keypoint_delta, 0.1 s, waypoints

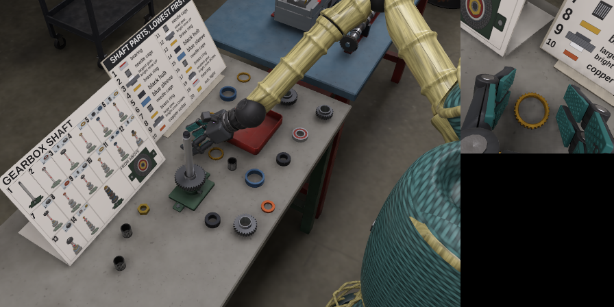R -117 1190 1036, -76 64 12, 16 0 99, 66. Base. Camera 1223, 0 77 64, 100 0 0

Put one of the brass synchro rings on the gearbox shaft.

R500500501506500532494499465
